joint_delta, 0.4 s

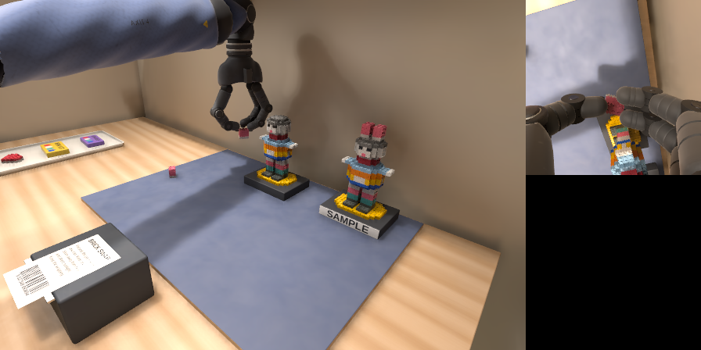R joints 35 -5 -9 65 0 -99 29, 943 -89 125, 2 -1 -100, 95 -31 2, 11, tips 0 -18 159, 15 12 158, -15 19 161. Torso joints 926. Base. Camera 416 -639 356, 67 60 -43, 68 -74 2

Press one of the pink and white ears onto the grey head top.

R505504545555407438364489t500505497i500500500m500493497
